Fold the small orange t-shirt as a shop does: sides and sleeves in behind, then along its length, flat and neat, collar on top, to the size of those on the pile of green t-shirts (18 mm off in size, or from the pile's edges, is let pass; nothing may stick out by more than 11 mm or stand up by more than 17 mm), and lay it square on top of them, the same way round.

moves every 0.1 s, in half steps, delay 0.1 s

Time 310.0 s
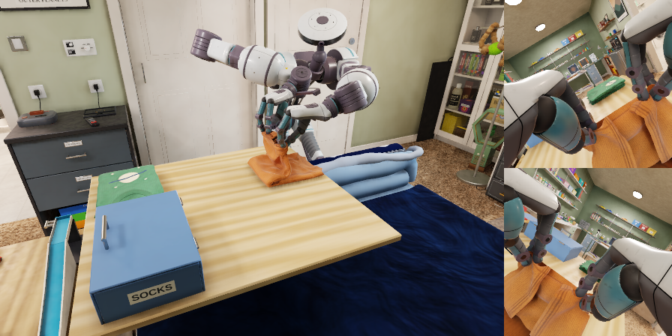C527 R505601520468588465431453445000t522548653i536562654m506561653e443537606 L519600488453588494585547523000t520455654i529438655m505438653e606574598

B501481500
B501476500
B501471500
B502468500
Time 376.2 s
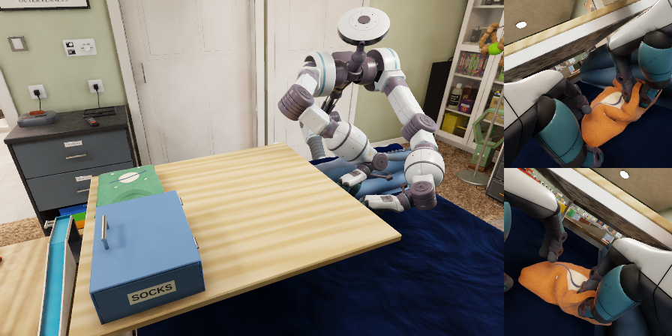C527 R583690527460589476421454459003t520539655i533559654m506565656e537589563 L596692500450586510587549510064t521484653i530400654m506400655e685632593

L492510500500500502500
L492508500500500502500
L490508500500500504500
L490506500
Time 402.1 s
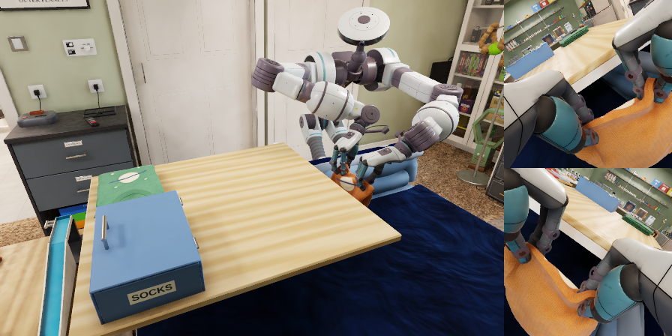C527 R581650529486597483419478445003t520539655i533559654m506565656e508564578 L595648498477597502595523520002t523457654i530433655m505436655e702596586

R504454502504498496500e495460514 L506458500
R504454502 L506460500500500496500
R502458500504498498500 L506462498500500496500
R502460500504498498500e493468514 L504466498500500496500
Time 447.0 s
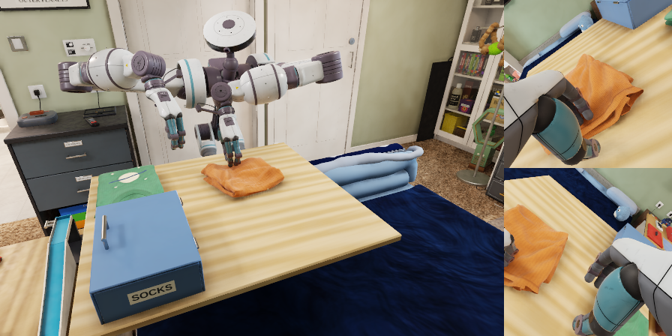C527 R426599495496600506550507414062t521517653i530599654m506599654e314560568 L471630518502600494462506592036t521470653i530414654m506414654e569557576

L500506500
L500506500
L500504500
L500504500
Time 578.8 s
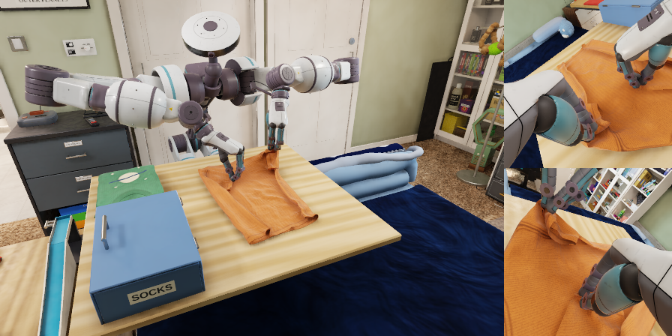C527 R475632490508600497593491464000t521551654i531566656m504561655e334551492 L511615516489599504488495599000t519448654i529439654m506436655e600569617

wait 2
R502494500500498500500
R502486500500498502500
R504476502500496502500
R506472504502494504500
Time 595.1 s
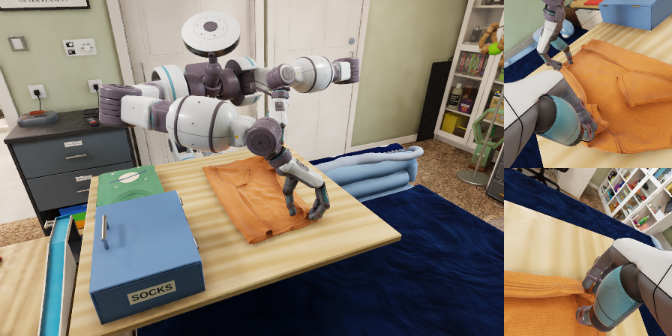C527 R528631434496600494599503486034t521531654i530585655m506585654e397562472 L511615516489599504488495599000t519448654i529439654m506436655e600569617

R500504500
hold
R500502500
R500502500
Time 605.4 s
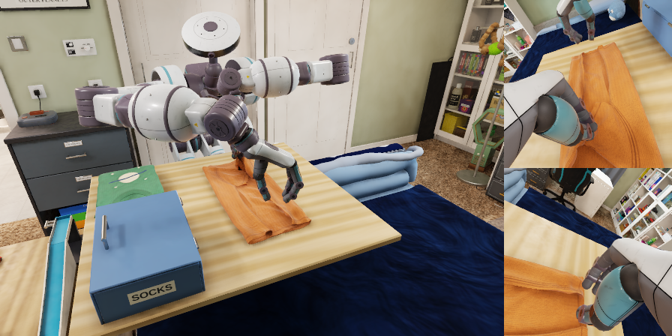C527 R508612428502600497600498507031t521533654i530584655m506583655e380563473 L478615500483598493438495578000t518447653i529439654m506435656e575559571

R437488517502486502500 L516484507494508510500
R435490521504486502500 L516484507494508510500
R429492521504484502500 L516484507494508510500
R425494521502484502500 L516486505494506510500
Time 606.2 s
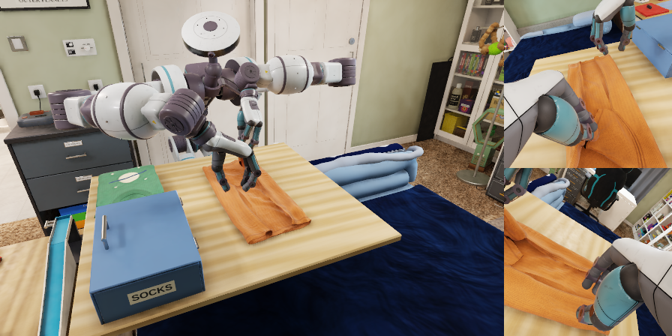C527 R480609436501600499596499528031t521533654i530584655m506583655e358566477 L484609502470594487446495584000t518447653i529439654m506435656e587565587

R484500505
hold
hold
hold
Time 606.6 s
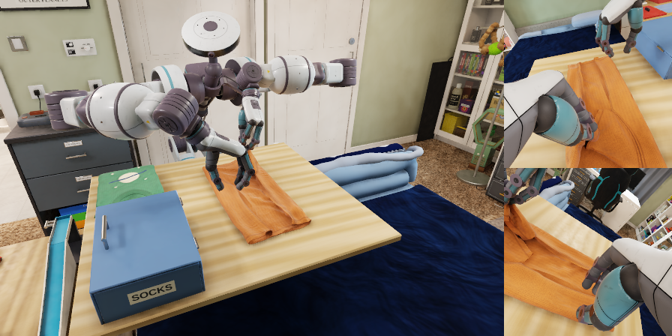C527 R477609437500600500596500530031t521533654i530584655m506583655e354566478 L484609502469594486447495585000t518447653i529439654m506435656e588565589

R498502502502502500500
R496502508504504500500t500497500i500503500m500503500
R493500514506508500500
R491500520508512500500
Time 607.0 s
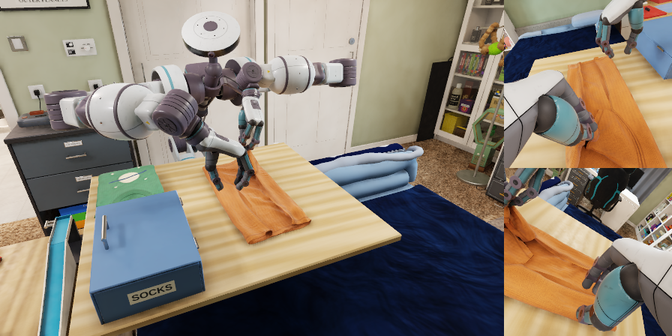C527 R476609438500600502596499527033t521531654i530585655m506585655e354567479 L484609502469594486447495585000t518447653i529439654m506435656e588565588

R489502526512514501500
R487502531514518499500
R484502535516520499500
R480502537518522499500
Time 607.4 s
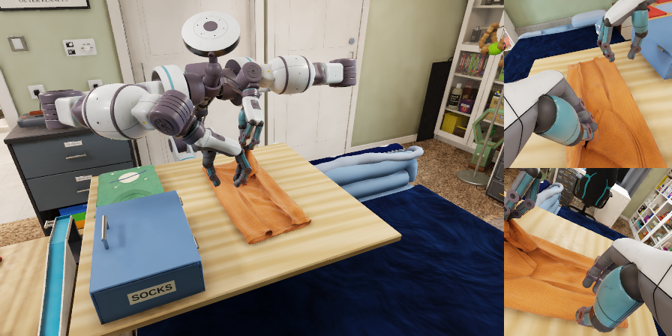C527 R474610444501599510599497516036t521530654i530586655m506586655e349567481 L484609502469594486447495585000t518447653i529439654m506435656e588565588

R480502539520522499500
R482504539520524501500
R482504537518524501500
R484504537518524499500
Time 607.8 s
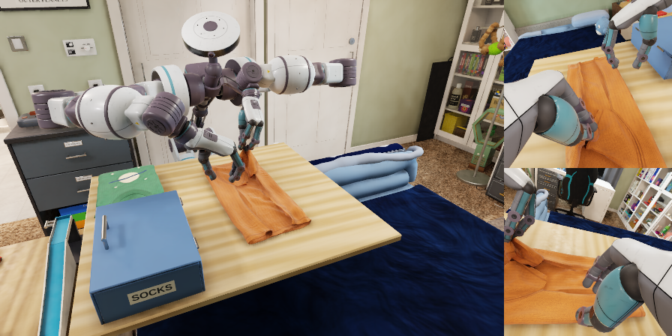C527 R470610453503597524600497498036t521530654i530586655m506586655e341567484 L484609502469594486447495585000t518447653i529439654m506435656e588565588

R482506537520522499500
R482506537520522499500e461516520
R482504535520524499500
R482506533520524499500
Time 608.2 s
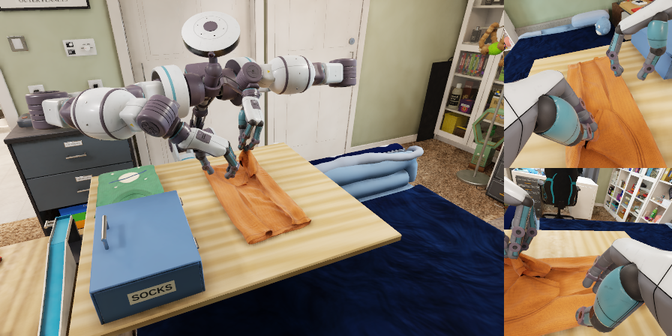C527 R467611462509593536598498481036t521530654i530586655m506586655e333569488 L484609502469594486447495585000t518447653i529439654m506435656e588566588

R482504533518524497500
R484506533518526493500
R484508533521528489500
R488508534521528487500
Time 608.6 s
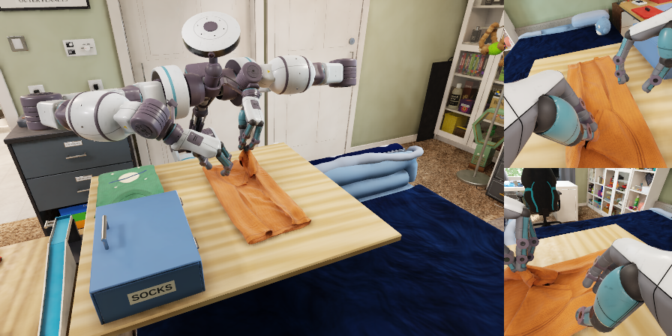C527 R464612469520587546593499463036t521530654i530586655m506586655e324572494 L484609502469594486447495585000t518447653i529439654m506435656e588566588

R492508536519528485500
R494508538519528485500
R498508538521528487500
R500508538521528487500
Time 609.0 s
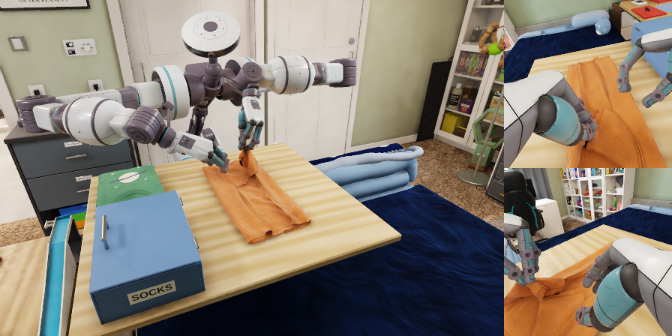C527 R463613477538577551583496444036t521530654i530586655m506586655e314576502 L484609502469594486447495585000t518447653i529439654m506435656e588566588

R504510538519528485500
R506512538519528485500
R510512539519528485500
R512512539519526487500
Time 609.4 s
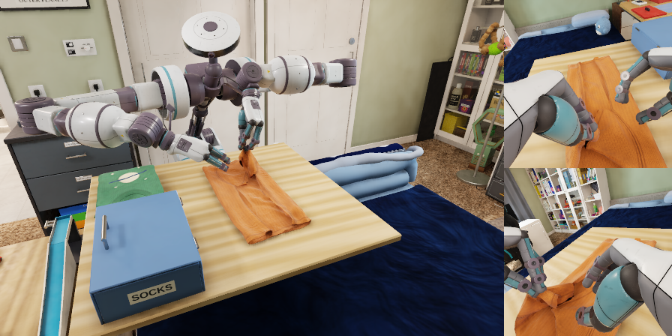C527 R465615485556565551569498427036t521530654i530586655m506586655e306580509 L484609502469594486447495585000t518447653i529439654m506435656e588566588

R518512537512518491500
R526510535506508494500
R531512531
R531512525
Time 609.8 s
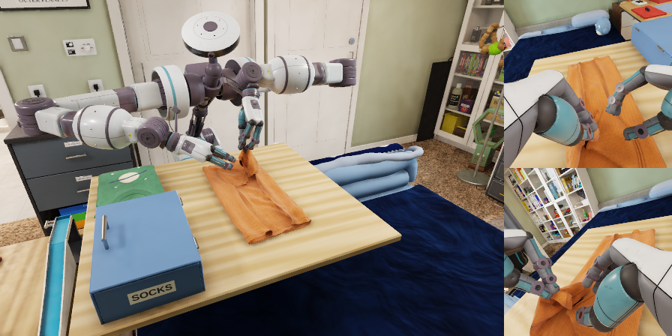C527 R470617493565557549560500420036t521530654i530586655m506586655e305581511 L484609502469594486447495585000t518447653i529439654m506435656e588566588

R523510519
R515506513
hold
hold
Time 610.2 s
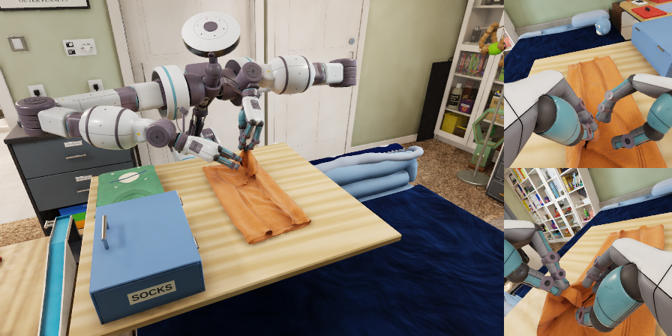C527 R474619496565557550560500420036t521530654i530586655m506586655e308580507 L484609502469594486447495585000t518447653i529439654m506435656e588566588

R500500500
hold
hold
R504500502
R510500504
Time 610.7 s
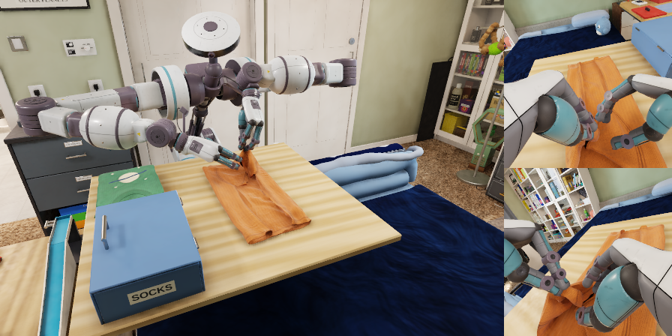C527 R474619496565557549560500420036t521530654i530586655m506586655e309580507 L484609502469594486447495585000t518447653i529439654m506435656e588566588

R514502507e513504489 Le498500500
R518504507
R518504509500502500500
R518502509
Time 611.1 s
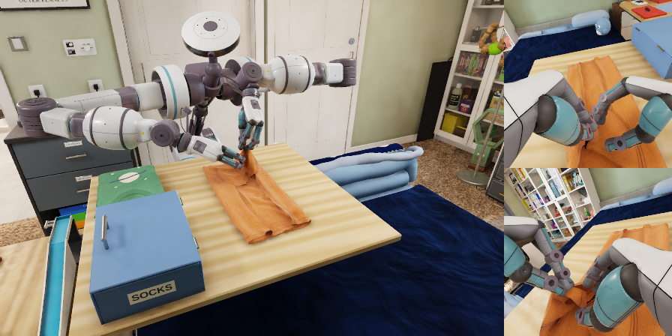C527 R477619498565557549560500420036t521530654i530586655m506586655e311580505 L484609502469594486447495585000t518447653i529439654m506435656e588565588

R516502507
R512502505
hold
R502500502
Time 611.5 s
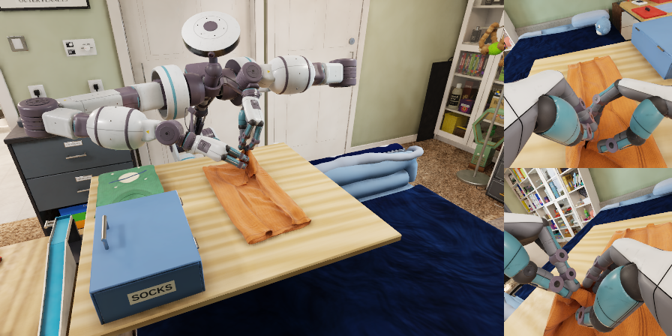C527 R480619499566557549560500420036t521530654i530586655m506586655e314579502 L484609502469594486447495585000t518447653i529439654m506435656e588566588

hold
hold
Rt500504500i500497500m500498500
Rt500507500i500493500m500494500
hold
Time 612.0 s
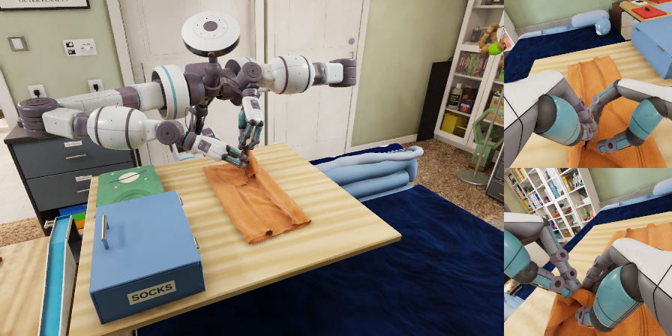C527 R480619499566557549560500420035t521530654i530586655m506586655e314579502 L484609502469594486447495585000t518447653i529439654m506435656e588566588

Rt500505500i500493500m500494500
Rt500505500i500493500m500494500
Rt500505500i500493500m500494500
Rt500505500i500493500m500494500
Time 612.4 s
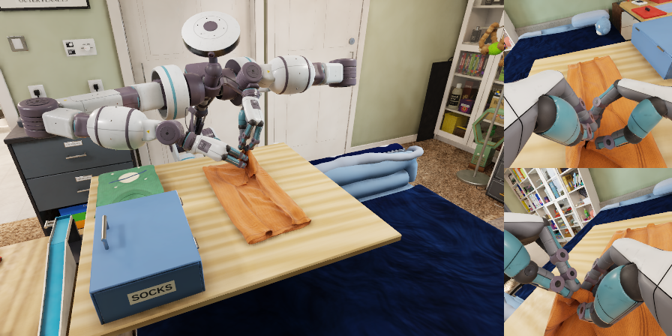C527 R480619499566557549560500420019t521538654i530577655m506578655e314579502 L484609502469594486447495585000t518447653i529439654m506435656e588566588

Rt500505500i500493500m500494500
Rt500505500i500493500m500494500
Rt500506499i500492499m500494499
Rt500506500i500492499m500494500
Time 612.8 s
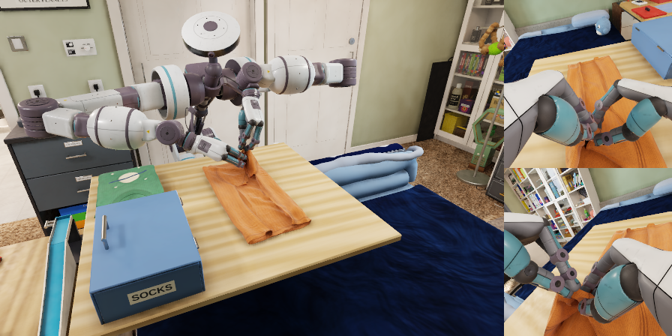C527 R480619499566557549560500420005t522544654i530569656m506571655e314579502 L484609502469594486447495585000t518447653i529439654m506435656e588566588

Rt500505500m500495500
Rt500506500m500495500
Rt500508498i499493498m500498499
Rt502520493i499485494m500494497
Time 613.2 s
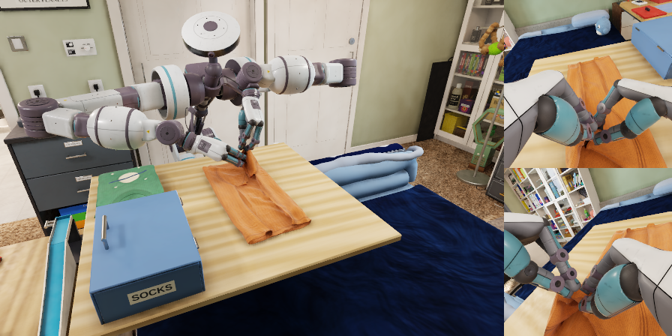C527 R480619499566557549560500420000t521546655i530566656m506564655e314579502 L484609502469594486447495585000t518447653i529439654m506435656e588566588

Rt503530488i499478491m501491495
Rt504533486i498476489m501491495
Ri501475490m501492496
Rt505532487
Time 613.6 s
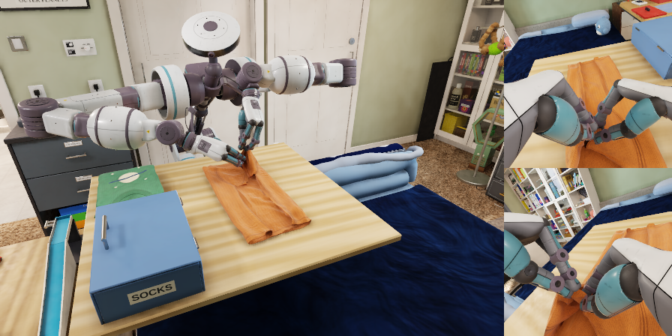C527 R480619499566557549560500420000t521547654i529566656m506561653e314579502 L484609502469594486447495585000t518447653i529439654m506435656e588566588

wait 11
Lt507471488
Lt506482493i500510496m501504496
Lt504505499i500493501m500491499
Lt504515500i500481500m500485499
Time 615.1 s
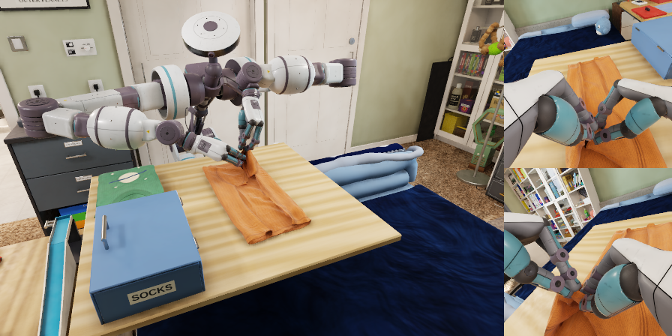C527 R480619499566557549560500420000t521547654i528565655m506560653e314579502 L484609502469594486447495585000t519446653i530438655m506433656e588566588

Lt504516500i500482500m500484499
Lt501517501i500484501
Li500493500m500496500
Lt499505500
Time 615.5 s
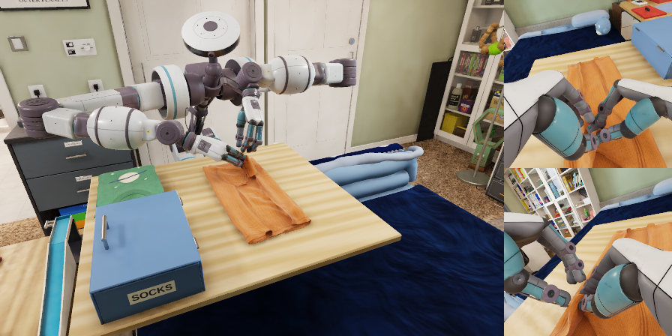C527 R480619499566557549560500420000t521547654i528565655m506560653e314579502 L484609502469594486447495585027t522464653i530418655m506416654e588566588

hold
hold
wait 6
L504492502502502498500
L510482502502504496500e500480508
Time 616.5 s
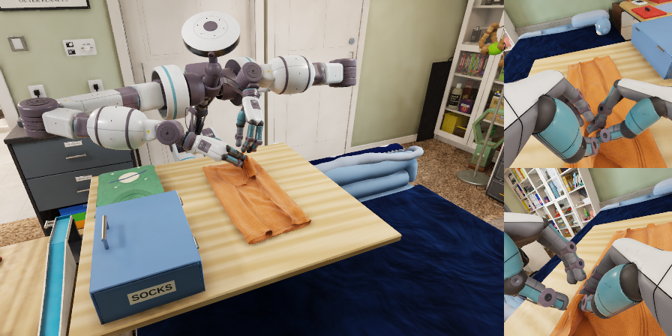C527 R480619499566557549560500420000t521547654i528565655m506560653e314579502 L484609502469594486447495585030t521467653i530417655m506417654e588566588

L520470503504504494500e505474516
L528464505504506492500e505472522
R498498500500500502500 L534472506505508488500
R494496500498498504500 L536488504505510488500
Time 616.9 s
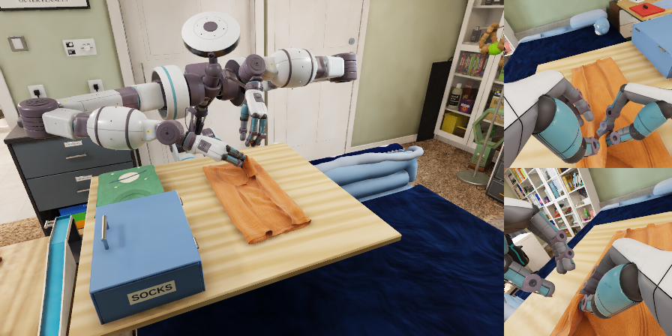C527 R480619499566557549560500420000t521547654i528565655m506560653e314580502 L489602503473596490450495587030t521467653i530417655m506417654e589561591

R490492498496498506500 L538496500503514488500
R486490495494498510500 L540500498501516488500
R482488497491496512500 L542500498501516488500
R480486497487494513500 L544500496501516488500
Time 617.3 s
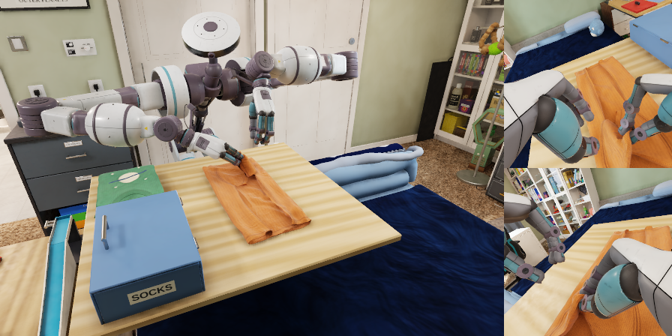C527 R478618498562563548561501421000t521547654i528565655m506560653e313579503 L498602504481598494459497591030t521467653i530417655m506417654e591560597

R480486495487494515500 L544500492501514488500e511496529
R482486495485494517500 L544500492503514488500
R482488495485494519500i500476490 L536498494502512490500
R482488495485494519500 L526498495500508494500
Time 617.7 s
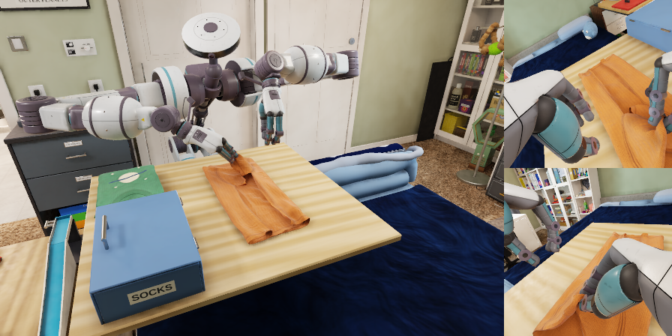C527 R473616497552574543564500423000t521547654i528565656m506560653e312577504 L507602502489599497469499595030t521467653i530417655m506417654e594560602

R484492495485494517500 L512502497
R484498493485494517500
R484504493485494515500
R486510493485494515500 L500500500
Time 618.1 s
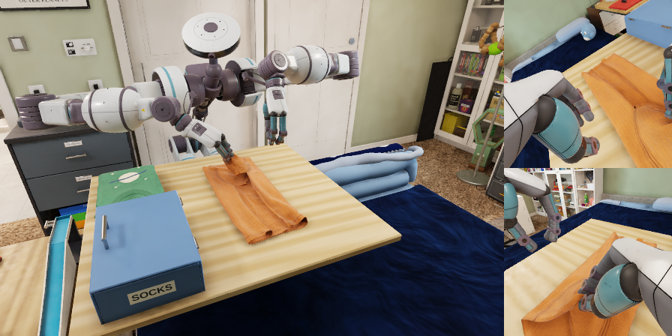C527 R469615496540584537568500426000t522547654i531565656m506559653e313575503 L510602502491600497471500596030t521467653i530417655m506417654e594561604

R488516493485494517500
R488520493485494517500
R490522494485494515500
R492522496485496515500
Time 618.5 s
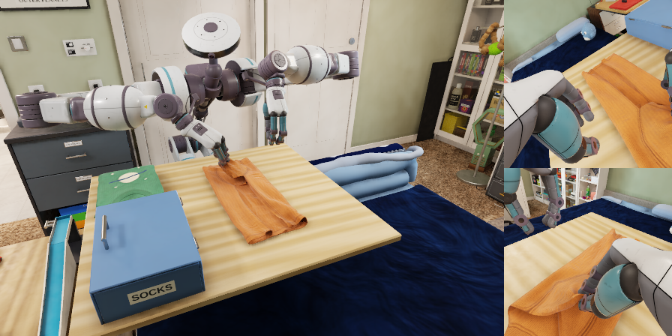C527 R466619494529591529571500429000t522547654i531565656m506559653e315573502 L510602502491600497471500596030t521467653i530417655m506417654e594561604

R494522498485496515500
R498522498485498513500
R500520498487498511500
R498518498490498510500
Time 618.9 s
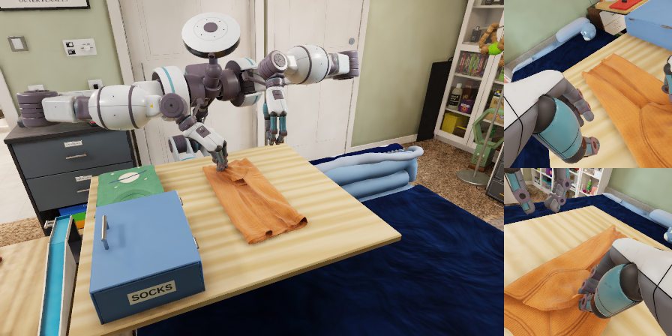C527 R464624493518596520572500431000t522547654i531565656m506559653e318571499 L510602502491600497471500596030t521467653i530417655m506417654e594561604

R500512500494498508500
R500508500496500504500
R500504500498500502500
hold
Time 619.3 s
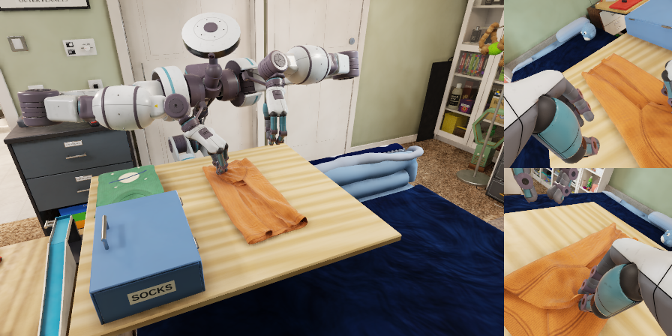C527 R464626493514598516573500432000t522547654i531565656m506559653e320570497 L510602502491600497471500596030t521467653i530417655m506417654e594561604

hold
R502502500
R504504502
R508504502
R510504502
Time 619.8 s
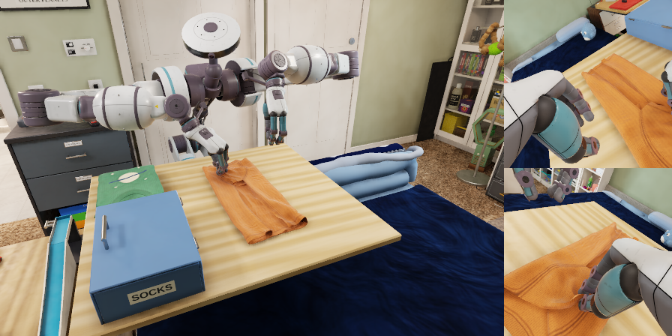C527 R464627493514598515573500432000t522547654i531565656m506559653e321569497 L510602502491600497471500596030t521467653i530417655m506417654e594561604

R510506502
R510508502
R510506502
R510506502
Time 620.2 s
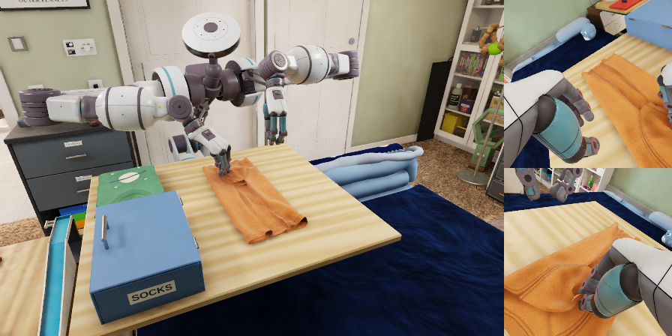C527 R466628493514598516573501432000t522547654i531565656m506559653e323569495 L510602502491600497471500596030t521467653i530417655m506417654e594561604

R510506502
R510506502
R508504502
R506504502
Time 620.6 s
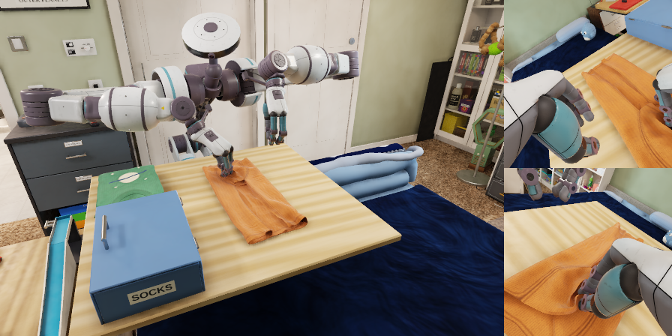C527 R468629494514598515573501432000t522547654i531565656m506559653e325568494 L510602502491600497471500596030t521467653i530417655m506417654e594561604

hold
hold
hold
R496498498498500498500
R494498498
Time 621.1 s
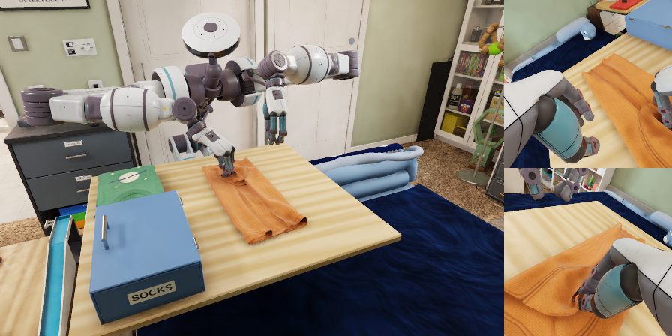C527 R469630494514598515573501432000t522547654i531565656m506559653e326568493 L510602502491600497471500596030t521467653i530417655m506417654e594561604

R490498496
R488498495
R490498496
R492498498
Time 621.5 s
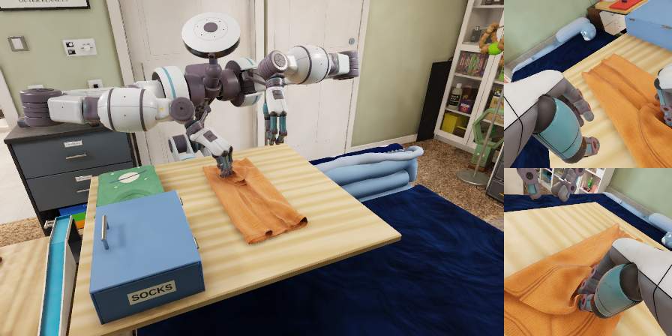C527 R467629493515598515573499432000t522547654i531565656m506559653e324569495 L510602502491600497471500596030t521467653i530417655m506417654e594561604

hold
R498500500
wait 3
R498498500t502527489i498481492m500498498
Rt501510495i498497498m500509501
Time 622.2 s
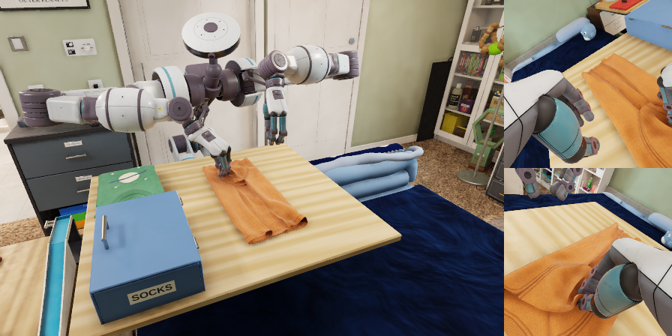C527 R466629493515598515573499432000t522547654i531565656m506559653e322569496 L510602502491600497471500596030t521467653i530417655m506417654e594561604

R498498500t499491499i497514499m500516501
R498498500t499484500i496518499m500521502
R498496498t501481501i498519499m500516501
R498496498t500490500i500509500
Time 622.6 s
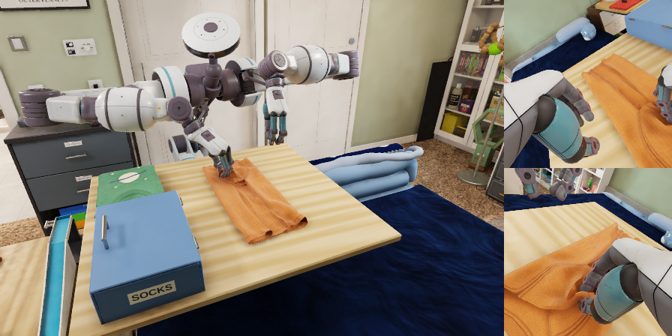C527 R466629493515598515573499432013t521541653i530575655m506574654e322569496 L510602502491600497471500596030t521467653i530417655m506417654e594561604

R498498500t500498500i500502500
R498498500
hold
hold
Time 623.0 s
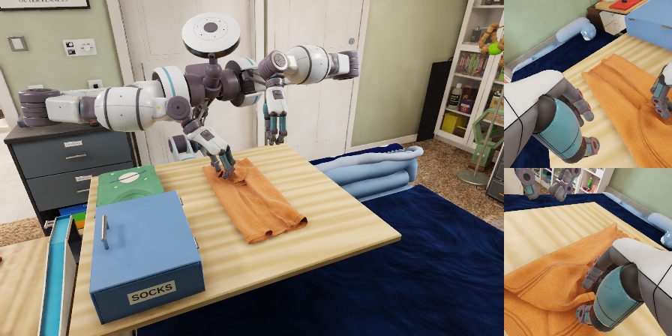C527 R465628493515598515573499432031t521532653i530584654m506583654e321569496 L510602502491600497471500596030t521467653i530417655m506417654e594561604

hold
R500492496502502502500
R498484492
R499474488500502502500e498496500
R497468486498504500500e498498502
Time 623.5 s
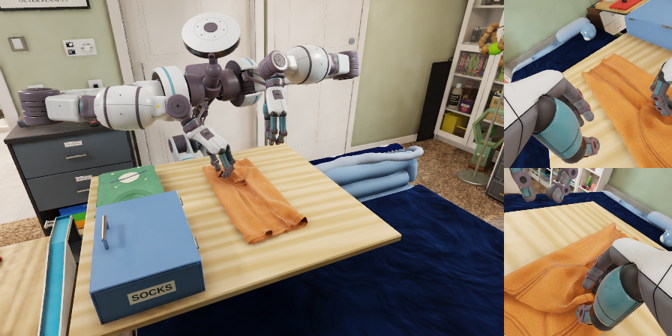C527 R465626492514598515573501431030t521533653i530583654m506583654e322568496 L510602502491600497471500596030t521467653i530417655m506417654e594561604

R497466482498506502500e498492500
R497466482498506502500
R497464482500504502500
R497462482500504502500
